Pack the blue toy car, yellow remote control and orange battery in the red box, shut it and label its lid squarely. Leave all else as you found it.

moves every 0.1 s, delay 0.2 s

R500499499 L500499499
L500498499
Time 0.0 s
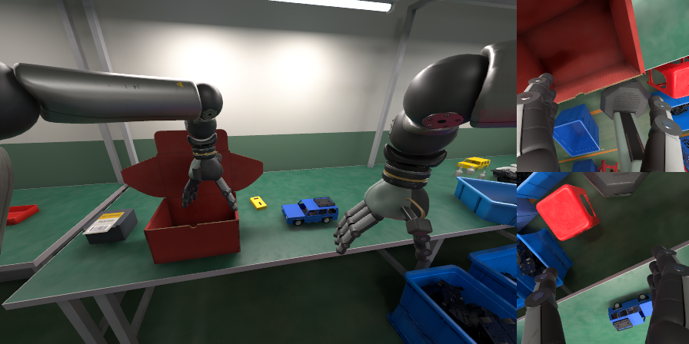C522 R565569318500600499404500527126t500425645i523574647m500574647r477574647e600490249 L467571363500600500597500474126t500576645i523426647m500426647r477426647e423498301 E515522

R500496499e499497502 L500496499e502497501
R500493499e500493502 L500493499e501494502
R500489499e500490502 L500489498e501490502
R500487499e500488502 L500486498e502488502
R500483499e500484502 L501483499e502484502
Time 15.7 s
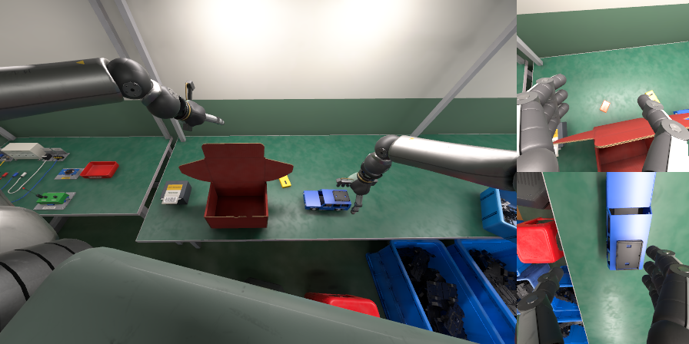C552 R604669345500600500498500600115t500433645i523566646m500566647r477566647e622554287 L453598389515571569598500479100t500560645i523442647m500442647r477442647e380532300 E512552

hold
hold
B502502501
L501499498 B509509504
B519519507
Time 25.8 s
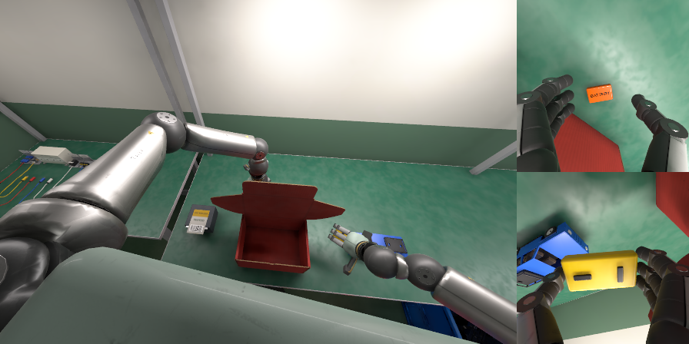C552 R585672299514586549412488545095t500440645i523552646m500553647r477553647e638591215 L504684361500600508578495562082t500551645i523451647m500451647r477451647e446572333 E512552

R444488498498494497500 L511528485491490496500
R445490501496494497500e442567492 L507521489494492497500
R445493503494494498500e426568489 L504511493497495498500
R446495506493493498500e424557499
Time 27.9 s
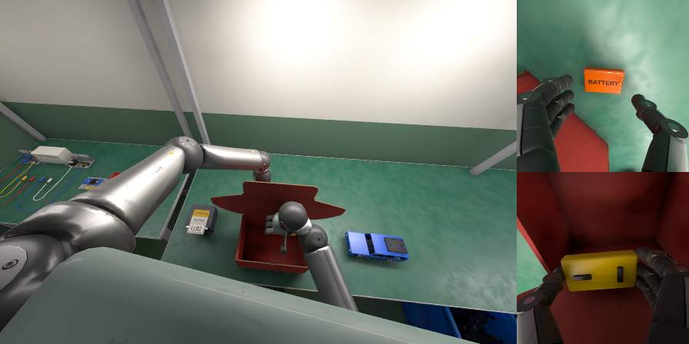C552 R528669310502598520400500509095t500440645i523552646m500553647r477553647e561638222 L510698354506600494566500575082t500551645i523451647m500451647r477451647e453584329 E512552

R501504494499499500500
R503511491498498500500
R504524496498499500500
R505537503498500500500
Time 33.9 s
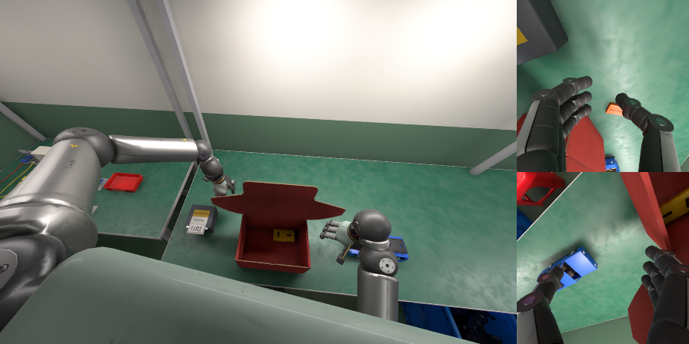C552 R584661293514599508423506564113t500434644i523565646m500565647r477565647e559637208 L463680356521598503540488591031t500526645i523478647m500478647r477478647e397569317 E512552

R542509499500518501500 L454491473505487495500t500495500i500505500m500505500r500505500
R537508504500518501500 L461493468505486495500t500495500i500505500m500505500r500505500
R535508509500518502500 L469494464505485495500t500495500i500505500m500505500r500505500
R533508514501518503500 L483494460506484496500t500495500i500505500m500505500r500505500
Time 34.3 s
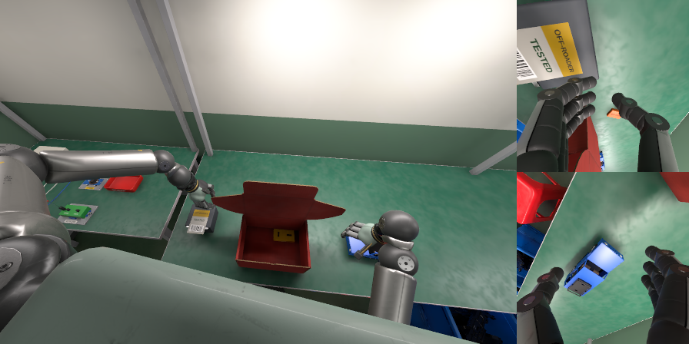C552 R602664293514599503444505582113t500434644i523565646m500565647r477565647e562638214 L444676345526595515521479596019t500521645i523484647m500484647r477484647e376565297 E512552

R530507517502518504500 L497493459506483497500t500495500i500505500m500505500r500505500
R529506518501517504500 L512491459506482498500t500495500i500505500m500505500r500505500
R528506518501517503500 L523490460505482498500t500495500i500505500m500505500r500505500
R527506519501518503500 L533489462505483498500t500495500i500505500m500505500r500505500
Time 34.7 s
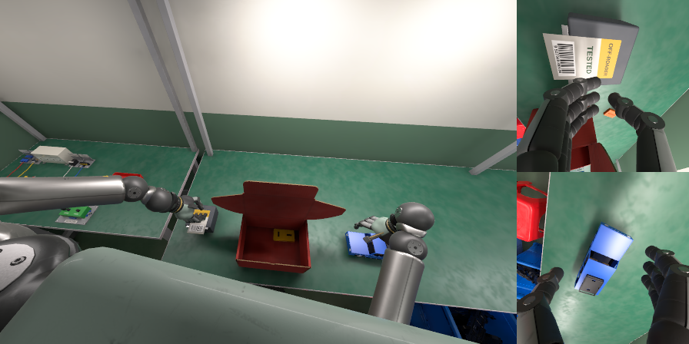C552 R615668300509600501468502595113t500434644i523565646m500565647r477565647e567638227 L441674329525592530495470595008t500515645i523490647m500489647r477490647e367562281 E512552

R527505519501518503500 L540487465505483498500t500495500i500505500m500505500r500505500
R527505519501518503500 L543486467504483498500t500495500e518524528
R526504519500517503500 L545487471504484499500t500495500e527534536
R526504519500517502500 L546488474503484499500t500496499i500502499m500503499r500503499e539541542
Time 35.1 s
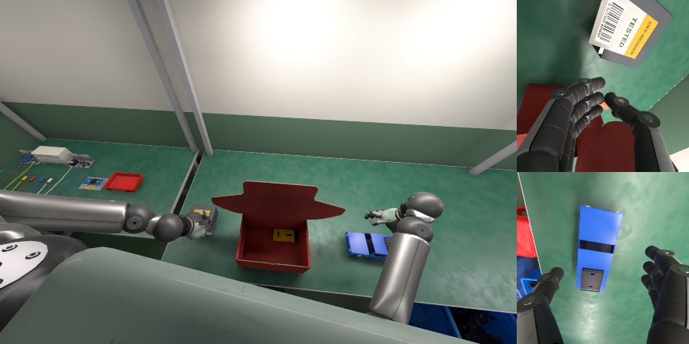C552 R627670309504600500495500600113t500434644i523565646m500565647r477565647e575636238 L457668313519589542470465589000t500510645i523495647m500494647r477495647e371569287 E512552

R526504519500517502500 L547489475502483498500t500492496i500505498m500506497r500505498e548549538
R522503515501515502500 L547491480503483498500t500497498i500502499m500504498r500502499e552555527
R517501511501512502500 L547494481501482498500e556559515
R509500505 L544498488500481498500
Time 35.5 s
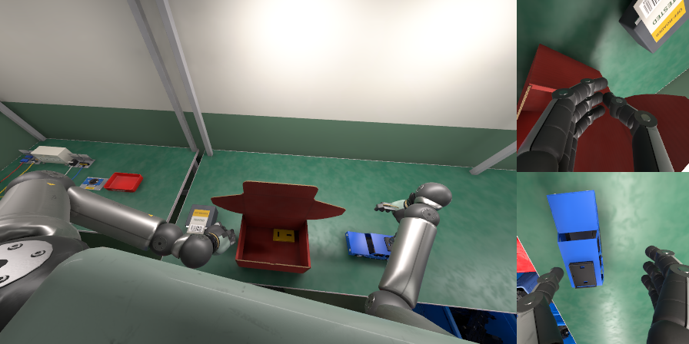C552 R637672317501600499520501598113t500434644i523565646m500565647r477565647e583632248 L477664303510587548448463577000t500508645i523498646m500494647r477499646e389589301 E512552

R503500500500502500500 L539503493498482498500t500497499r500499500
R499499499 L533505499496483497500m500504499
L527506503495483496500
L522506507494483496500
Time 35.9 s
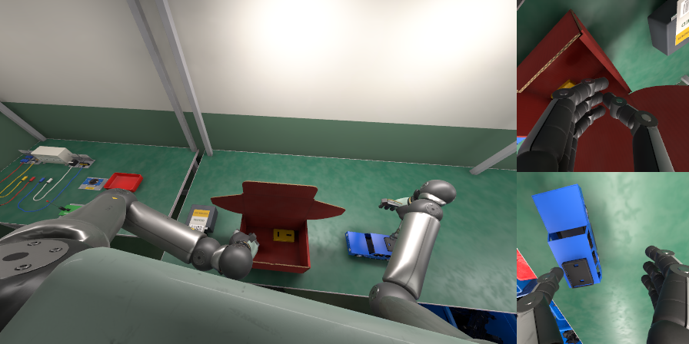C552 R639673319500600499526501597113t500434644i523565646m500565647r477565647e584631250 L495665301500588547427468561000t500508645i523498646m500494647r477498646e410610301 E512552

R499499499 L518505510494484495500
L514504510493484494500
L511503510493484494500m500503498
L509502510494484494500
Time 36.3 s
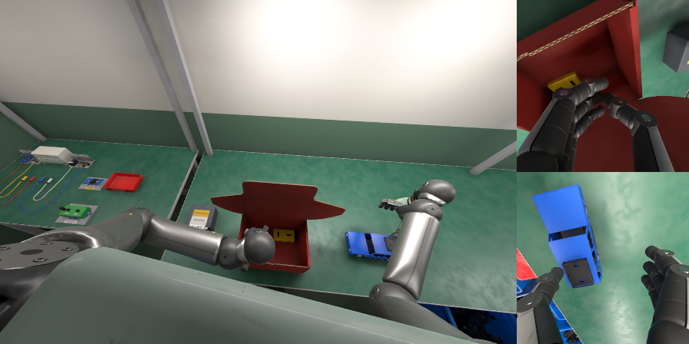C552 R639673319500600499525501597113t500434644i523565646m500565647r477565647e584631250 L503667305496593536412479543000t500508645i523498646m500494648r477498646e418621292 E512552

L508501511494485493500
L506500512493485493500t500498499
L505499512494485493500
L504497510495487494500e511507490
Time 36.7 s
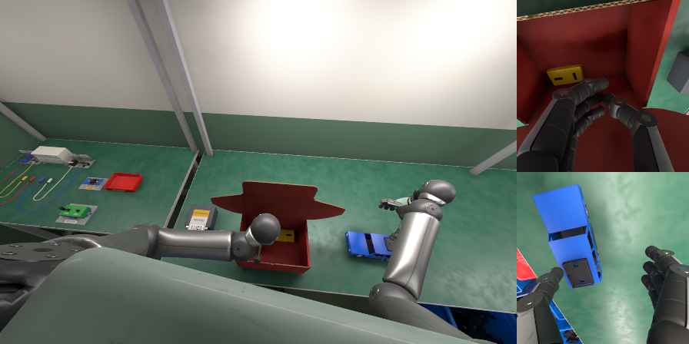C552 R639673319500600500525501597113t500434644i523565646m500565647r477565647e584631250 L507668310498597525403492522000t500508645i523498646m500494647r477498646e424628284 E512552

L502497507496491495500e508504494
L500497504498495497500e505503496
hold
hold
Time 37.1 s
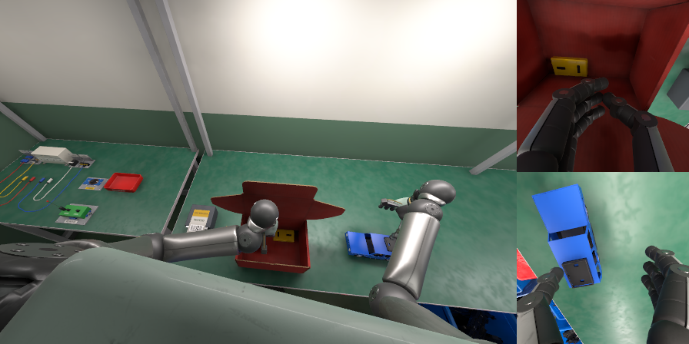C552 R639673319500600499525501597113t500434644i523565646m500565647r477565647e584631250 L508667313502598519400501508000t500508645i523498646m500494647r477498646e427630280 E512552

hold
L499501496502504502500i500499500m500503499
L498501493504508504500t500509501i500488502m500492501r500489502
L496501491505511505500t500526502i500475503m500476502r500475503
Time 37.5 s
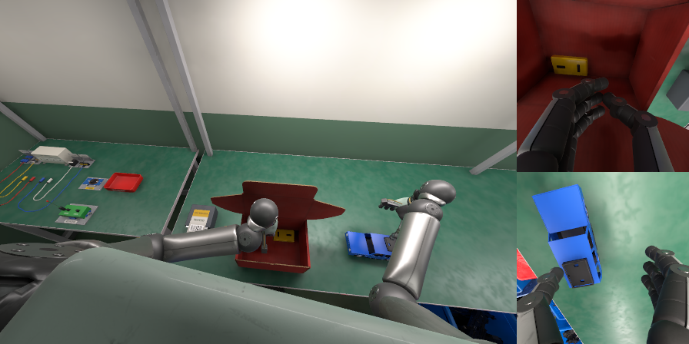C552 R639673319500600500525501597113t500434644i523565646m500565647r477565647e584631250 L508667313501598520401499510000t500508645i523498646m500494647r477498646e426630281 E512552

L495500489506513506500t500538501i500462502m500462501r500462502
L494499488507514506500i500470500m500470499
L492499488507515506500t500523498
L490498488507515506500i500486498m500489498r500486498
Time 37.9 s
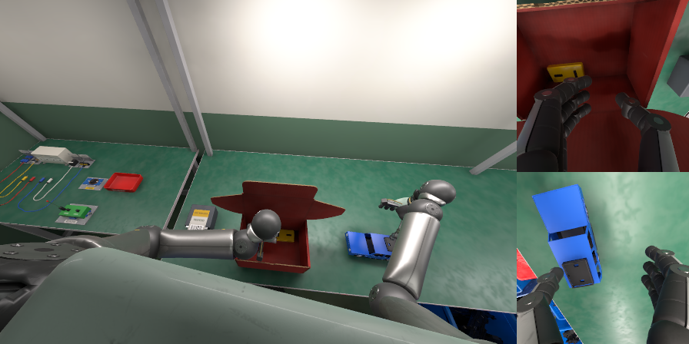C552 R639673319500600499525501597113t500434644i523565646m500565647r477565647e584631250 L506668309497596529405488528058t500538647i523465649m500462649r477465649e422626287 E512552

L489497488507515506500
L487496489506515506500e489483519
L485495489506515505500
L482494491506515504500
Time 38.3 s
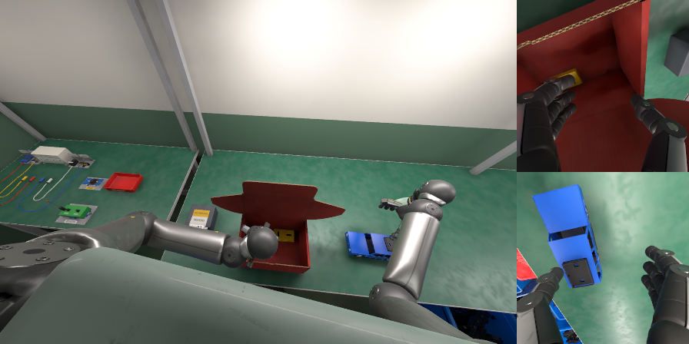C552 R639673319500600500525501597113t500434644i523565646m500565647r477565647e584631250 L502667304496592540415476547080t500550645i523452647m500452647r477452647e417619295 E512552

L477494492505516504500
L472494495504516503500
L467495499504516503500
L463497504503516503500
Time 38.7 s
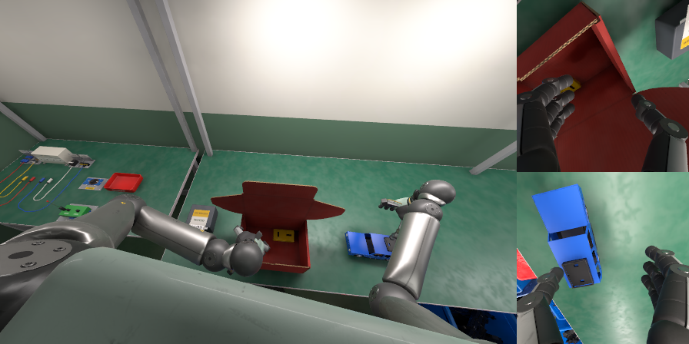C552 R639673319500600499525501597113t500434644i523565646m500565647r477565647e584631250 L492664301501588548431466563081t500550645i523451647m500452647r477451647e407608302 E512552

L460499507501517502500
L456502512499517502500
L456506516498516502500e447452474
L455509519498516502500e454453468
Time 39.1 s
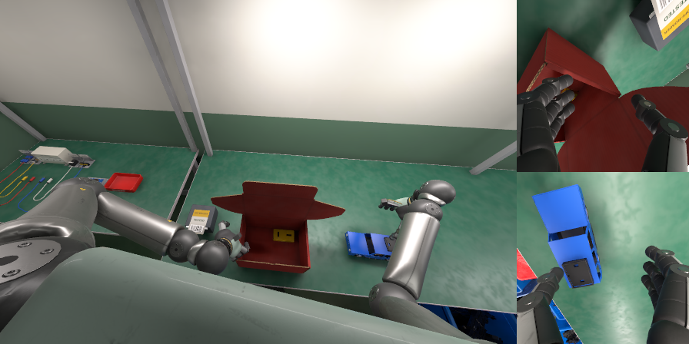C552 R639673319500600499525501597113t500434644i523565646m500565647r477565647e584631250 L476664305510587548450462578081t500550645i523451647m500452647r477451647e387588299 E512552

L456510520497516502500
L462510517497513501500
L472507514498509500500
L485504509499505500500
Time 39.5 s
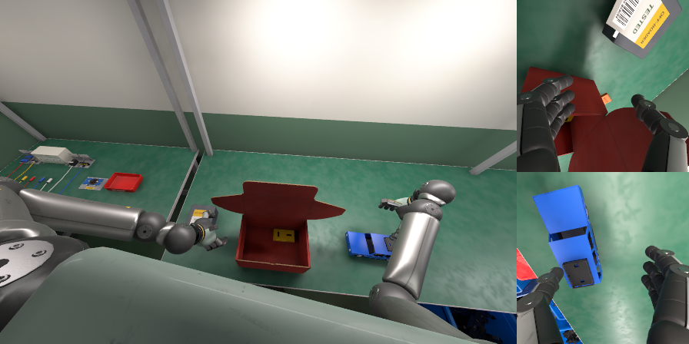C552 R639673319500600500525501597113t500434644i523565646m500565647r477565647e585631250 L458668313518589542470464588081t500550645i523451647m500452647r477451647e371570286 E512552

hold
L501499499
hold
hold
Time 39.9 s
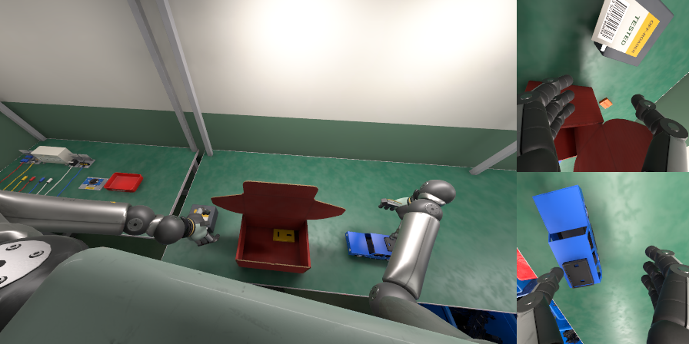C552 R639673319500600499525501597113t500434644i523565646m500565647r477565647e585631250 L454669316520589540474465590081t500550645i523451647m500452647r477451647e369567283 E512552

hold
hold
L501500499
hold
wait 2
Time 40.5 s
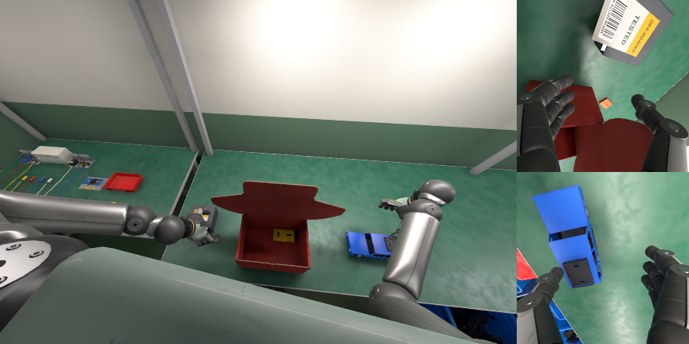C552 R639673319500600499525501597113t500434644i523565646m500565647r477565647e585631250 L454669316520589540474465590081t500550645i523451647m500452647r477451647e369567283 E512552

L490503506499504501500
L480506516498509502500
L473508525497513502500
L471509531496516501500
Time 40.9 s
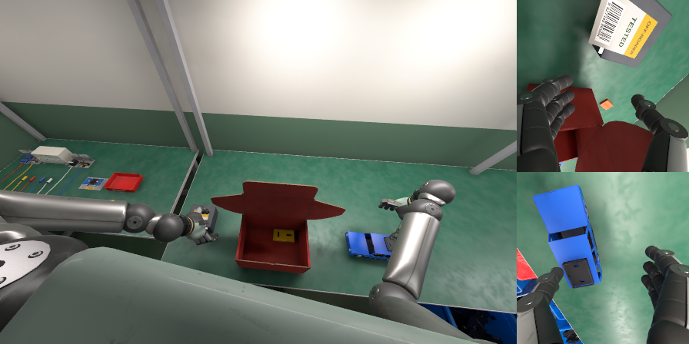C552 R639673319500600500525501597113t500434644i523565646m500565647r477565647e584631250 L450671319521590538480466592081t500550645i523451647m500452647r477451647e367565282 E512552

L477508536495517502500
L486507537495516503500
L499506538494516503500
L511505537494516503500e523509540
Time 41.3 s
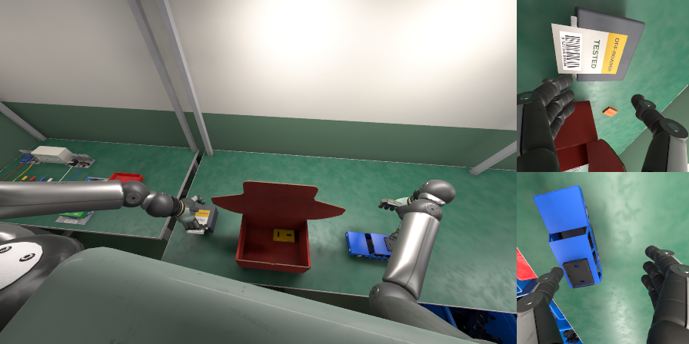C552 R639673319500600500525501597113t500434644i523565646m500565647r477565647e585631250 L440674334526593526504473596081t500550645i523451647m500452647r477451647e368563284 E512552

L524504535494516504500
L534505531495515505500
L541507526495513506500
L545508521496512506500
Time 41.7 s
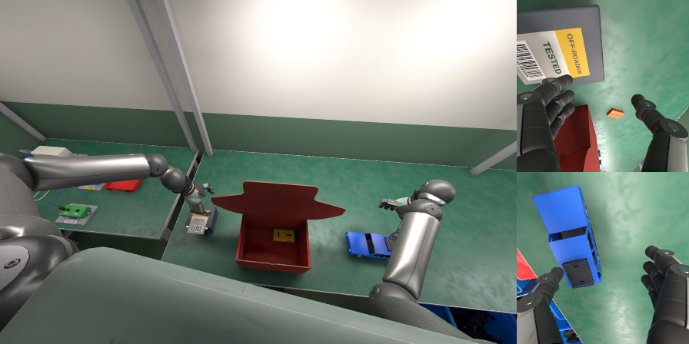C552 R639672319500600499525501597113t500434644i523565646m500565647r477565647e585631250 L449677349525596511528482594081t500550645i523451647m500452647r477451647e381568302 E512552

L549510515497511506500
L549512509498511506500
L549513504499511506500e557511530
L550513500500511506500e559509526
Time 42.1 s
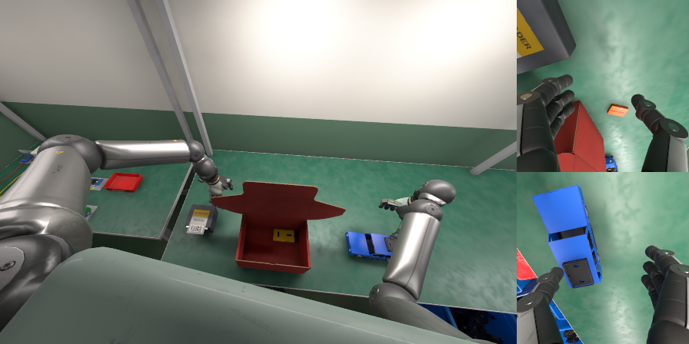C552 R639673318500600499525501597113t500434644i523565646m500565647r477565647e584631250 L469682356518598501545491589081t500550645i523451647m500452647r477451647e402574320 E512552

L550513498501510507500
L550514497501510507500
L548516495501510506500
L546517493501509506500
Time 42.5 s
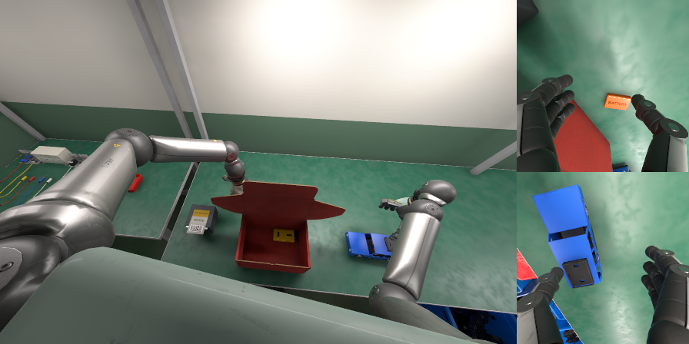C552 R639672318500600499525501597113t500434644i523565646m500565647r477565647e584631250 L490688356508600499560496580081t500550645i523451647m500452647r477451647e428578329 E512552

L539515493502507505500
L530511493502506503500
L515506495501503502500
L504501498
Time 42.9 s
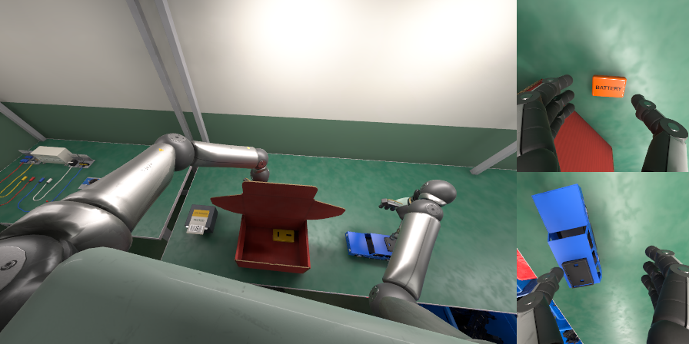C552 R639673318500600499525501597113t500434644i523565646m500565647r477565647e584631250 L507695354500600500569500572081t500550645i523451647m500452647r477451647e450583329 E512552

hold
L498499500500500499500
hold
L499502500
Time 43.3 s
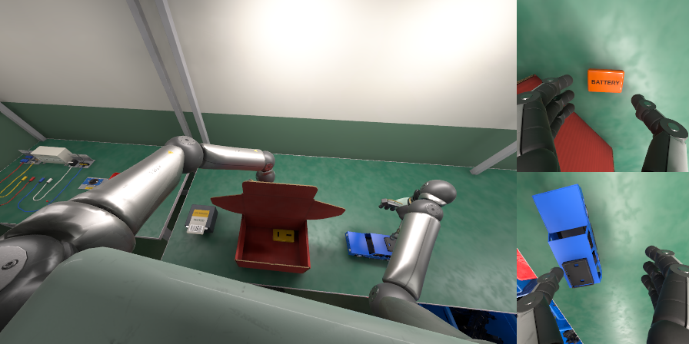C552 R639672318500600499525501597113t500434644i523565646m500565647r477565647e584631250 L509695354499600500569500572081t500550645i523451647m500452647r477451647e452583329 E512552

L498516502500498500500
L496530504500497499500t500497500i500502500m500501500r500501500
L497529502500498499500t500493500i500505500m500505500r500504500
L498518500t500494500
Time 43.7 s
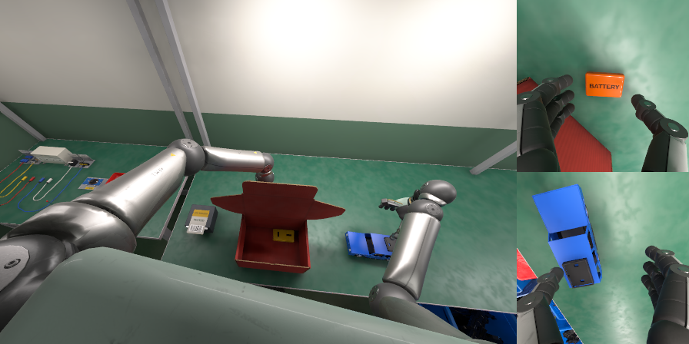C552 R639673318500600500525501597113t500434644i523565646m500565647r477565647e584631250 L508702355500600500568500574080t500550645i523451647m500452647r477451647e455587327 E512552

L499508499t500497500i500505500m500505500r500504500
L499502499t500499500i500505500m500505500r500505500
Lt500499500i500505500m500505500r500505500
Lt500498500i500505500m500505500r500505500
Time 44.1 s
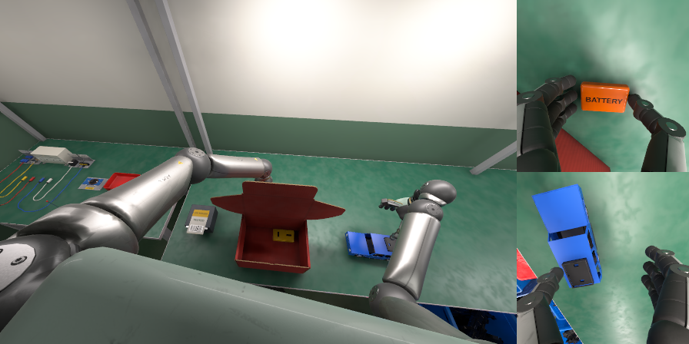C552 R639672318500600500525500597113t500434644i523565646m500565647r477565647e584631250 L508707356500600500567500574071t500545645i523456647m500456647r477455647e457590325 E512552

Lt500496500i500505500m500505500r500505500
Lt500495500i500505500m500505500r500505500
Lt500495500i500505500m500505500r500505500
Lt500501500i500505500m500501500r500505500
Lt500501500i500505500r500505500
L499499499t500494500i500502500m500503500r500502500
L499497499t500487499i500504500m500506500r500504500
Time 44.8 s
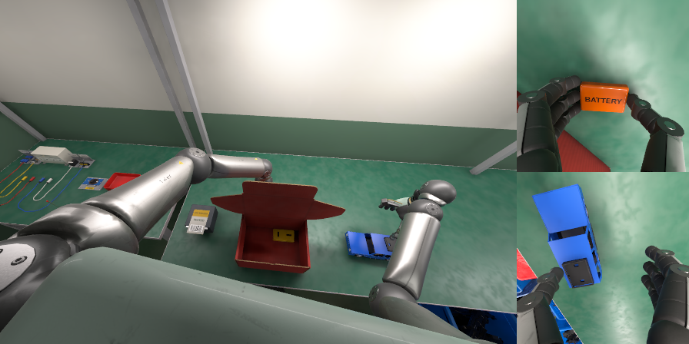C552 R639673319500600500525501597113t500434644i523565646m500565647r477565647e584631250 L508707356500600500567500574065t500543645i523462646m500461647r477462647e457590325 E512552

L499494500t500481497i500506499m500508499r500506499
L499491500t500483497i500507499r500507499
L499487499t500483497i500509499m500510499r500509499
L499484499
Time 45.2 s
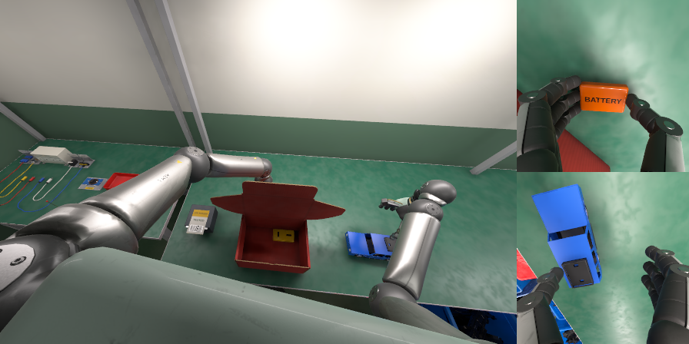C552 R639672318500600499525501597113t500434644i523565646m500565647r477565647e584631250 L508705355500600500567500574061t500540645i523462647m500461647r477461647e456589326 E512552

L499482499
L499481499
L499487499
hold
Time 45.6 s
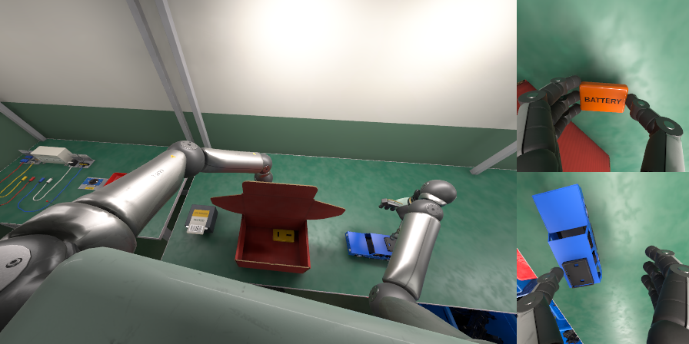C552 R639673318500600499525501597113t500434644i523565646m500565647r477565647e584631250 L508698355500600500567500574061t500540645i523462647m500462647r477462647e452585328 E512552

L499499499
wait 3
L498499499
hold
L498499500
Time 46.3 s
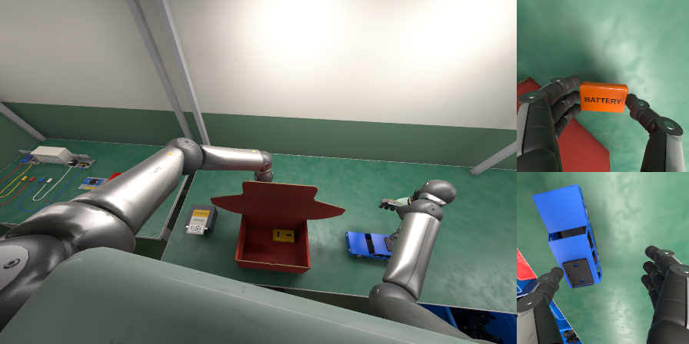C552 R639673318500600499525501597113t500434644i523565646m500565647r477565647e584631250 L508697355500600500567500574061t500540645i523462647m500462647r477462647e452585328 E512552

hold
hold
hold
L487493500500498499500
L473486502499496497500
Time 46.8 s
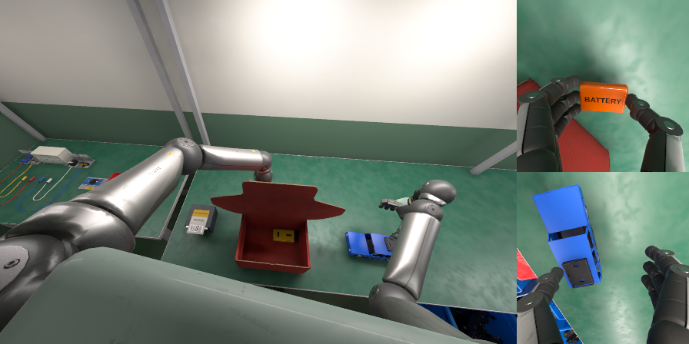C552 R639673318500600499525501597113t500434644i523565646m500565647r477565647e584631250 L508697356500600500567500574061t500540645i523462647m500462647r477462647e452585328 E512552

L459480504499494495500
L452478504499492494500
L448479502499490493500
L448481499499490493500
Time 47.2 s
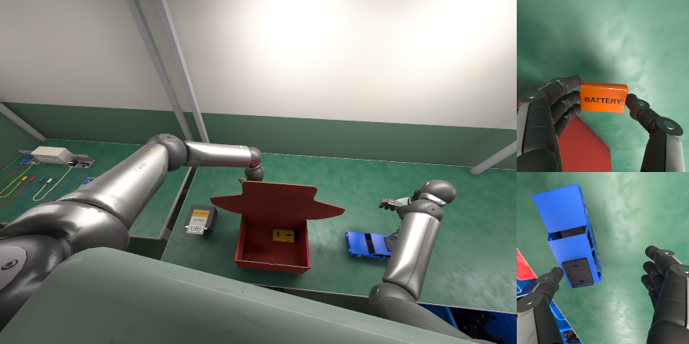C552 R639673318500600499525501597113t500434644i523565646m500565647r477565647e584631250 L495691357505600500562497579061t500540645i523462647m500462647r477462647e431580329 E512552

L447481498500489493500e440484482
L448482497500489493500
L448483492501489494500
L448485486502489494500
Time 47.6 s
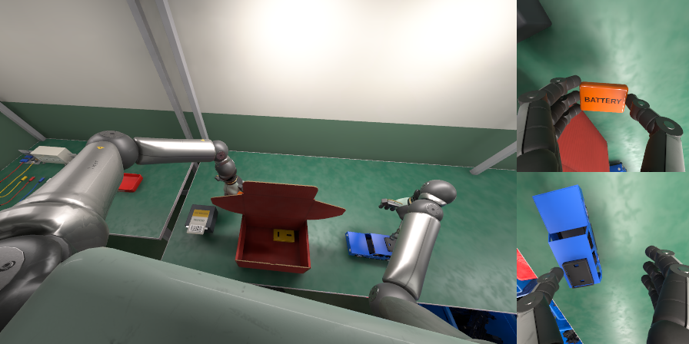C552 R639673318500600499525501597113t500434644i523565646m500565647r477565647e584631250 L473683357516599501548491587061t500540645i523462647m500462647r477462647e404573321 E512552

L451488480504488494500
L454490475505487495500
L459492468505486495500
L467492464506484495500
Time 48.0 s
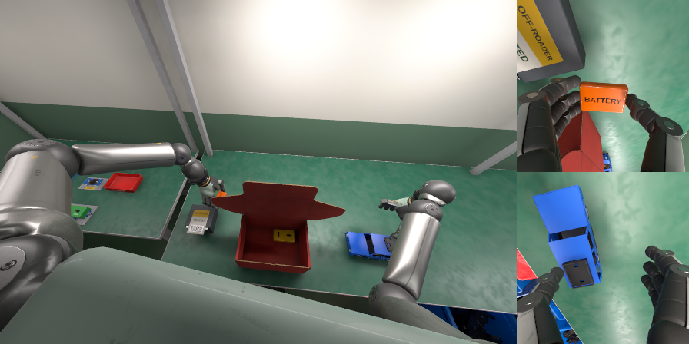C552 R639673318500600499525501597113t500434644i523565646m500565647r477565647e584631250 L451678350524597509530484594061t500540645i523462647m500462647r477462647e381568302 E512552

L481493460506483496500
L495493459506483497500
L509491459506483497500
L521490461505483498500
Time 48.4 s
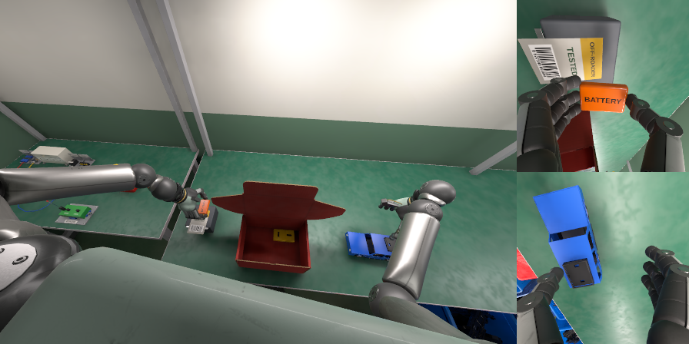C552 R639673319500600500525501597113t500434644i523565646m500565647r477565647e585631250 L440675335526594524506474596061t500540645i523462647m500462647r477462647e368563283 E512552

L531489463505483499500
L538488465505483498500
L541487468504483498500e516525524
L544487469503484499500
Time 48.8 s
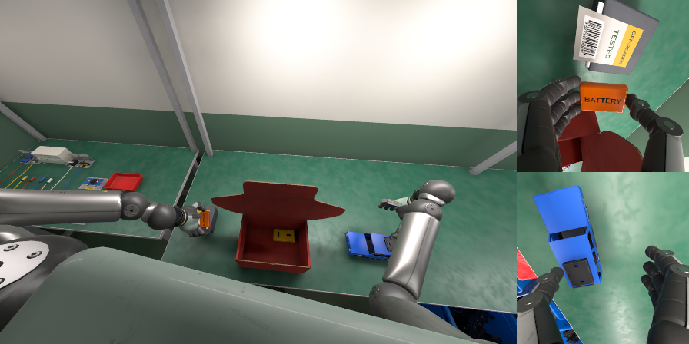C552 R639673319500600499525501597113t500434644i523565646m500565647r477565647e585631250 L450670319521590538480466592061t500540645i523462647m500462647r477462647e368566282 E512552

L542488475503485499500e529542529
L538491479503486499500e529549514
L538493481502486498500e532557503
L542494481501484498500e541562502
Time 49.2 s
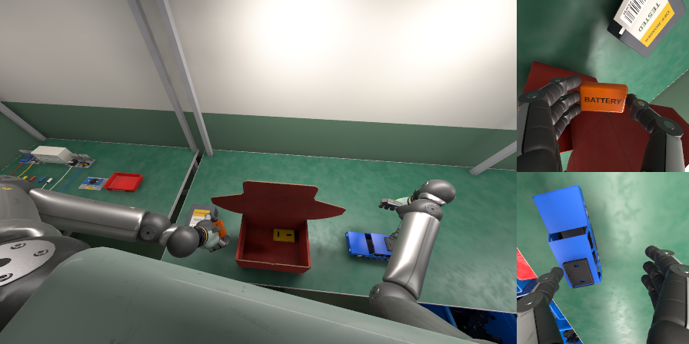C552 R639673319500600499525501597113t500434644i523565646m500565647r477565647e584631250 L468665308513588546458463583061t500540645i523462647m500462647r477462647e379584292 E512552

L543496485501482498500e550558503
L542500491499482498500e551550501
L538503497497483498500e546541495
L532505500496483497500e539535490
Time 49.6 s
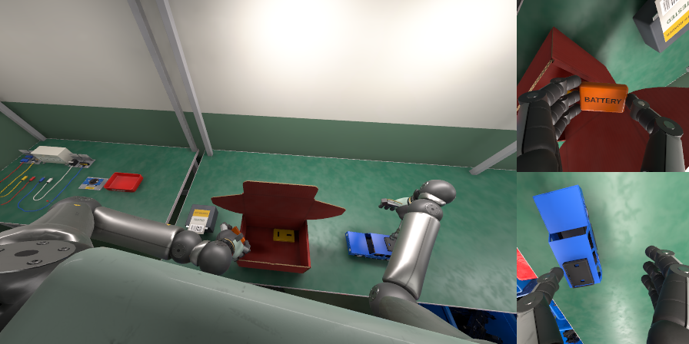C552 R639673319500600500525500597113t500434644i523565646m500565647r477565647e584631250 L486663301504587549438464569061t500540645i523462647m500462647r477462647e399609293 E512552

L526506504495483496500e531527487
L520505507494483495500e524522484
L516504509494484495500
L513503510494484494500
